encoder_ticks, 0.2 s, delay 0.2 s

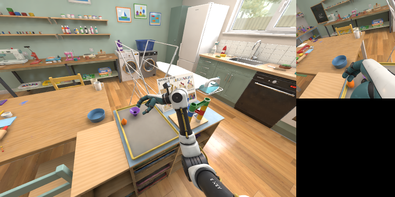R joints 38 15 112 66 -94 39, 533 -100 1043, -20 78 -59, 97 25 0, 55, tips 15 12 124, 24 82 125, 6 82 125, -10 40 66, -21 39 59. Torso joints 301. Base. Head -14 31. Camera 114 -26 1417, 79 -21 -58, -25 -97 2
2482,2220,3317,2798,980,2494,55,15,12,124,24,82,125,6,82,125,-10,40,66,-21,39,59,301,0,0,2048,1885,2406

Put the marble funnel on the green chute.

2471,2197,3147,2650,1155,2435,55,15,12,124,24,82,125,6,82,125,-10,40,66,-21,39,59,301,0,0,2048,1885,2406
